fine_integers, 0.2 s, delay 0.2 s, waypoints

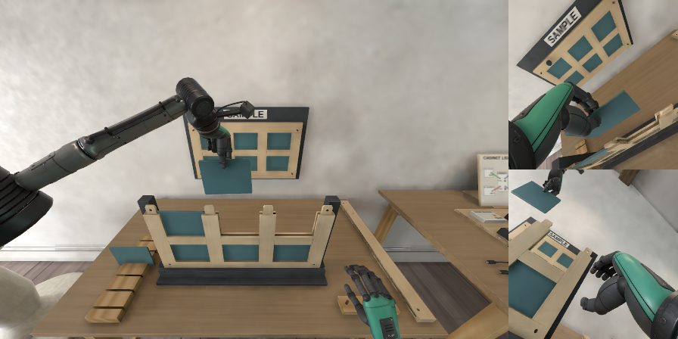R 378 -277 973, 96 12 -26, 25 7 97, 51, tips 15 13 125, 21 80 125, 4 80 125, -13 80 122, -27 82 109. L 560 90 1263, 0 -2 -100, -100 7 -1, 2, tips 15 -37 124, 24 -54 125, 7 -54 126, -10 -43 55, -22 -42 51. Base. Head 0 28. Camera 95 0 1492, 88 0 -48, 0 -100 0
37756,-27707,97267,12879,15247,11316,5141,1526,1331,12461,2061,7992,12499,358,7951,12495,-1289,8024,12167,-2706,8211,10939,55995,8975,126282,21330,-22896,312,227,1500,-3669,12394,2365,-5437,12518,672,-5354,12553,-989,-4332,5543,-2168,-4182,5066,0,0,0,4,4881

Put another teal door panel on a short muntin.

37754,-27714,97284,12879,15250,11315,5173,1534,1296,12381,2057,7998,12496,361,7970,12587,-1285,7990,12168,-2709,8168,10932,53679,6229,126126,21828,-22613,-98,0,1569,-4515,12127,2297,-5076,12421,619,-4877,12332,-1022,-4277,5551,-2113,-4138,5153,-12,-13,2,5,4820
